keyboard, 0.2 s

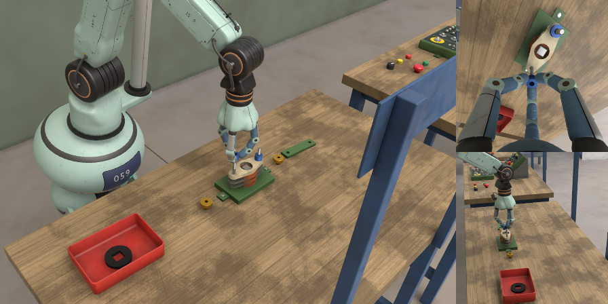R 48 666 852, 1 100 0, 68 0 -73, 14, tips 0 -15 146, 13 7 147, -14 8 146. Base. Camera 791, 3 61 79, 100 -5 0

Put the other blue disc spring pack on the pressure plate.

> a1 f1 w1 x14
